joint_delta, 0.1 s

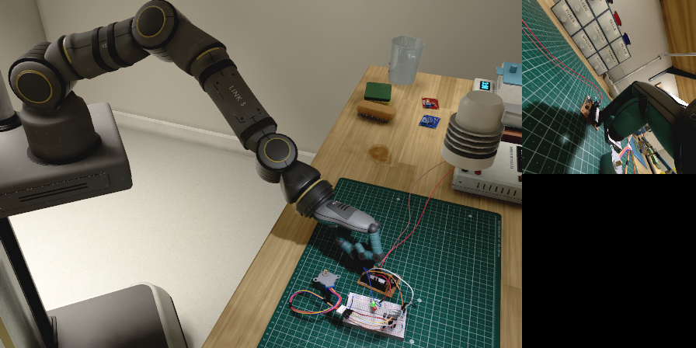R joints 23 64 -45 74 -25 -10 55, 458 -544 31, 9 -47 -88, 53 -72 44, 0, tips 18 37 68, 14 40 105, 5 37 63. Torso joints 515. Camera 117 -951 559, 31 76 -58, 93 -38 0

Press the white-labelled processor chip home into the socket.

R562440611498410560481500t500500500i500500500m500500500
